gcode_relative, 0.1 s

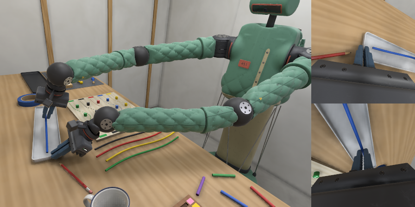R 1084 -475 58, 20 -37 -91, 88 -34 34, 6. L 1140 -262 23, 69 -42 -59, -32 -91 27, 5. Camera 1318 296 481, -69 -58 -42, -67 73 10

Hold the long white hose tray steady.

T1 G91 G1 X0.2 Y0.1 Z-8.1 A0.0 B0.0 C0.0 S5.7
T2 G91 G1 X0.1 Y0.2 Z0.1 A0.0 B0.0 C0.0 S5.2
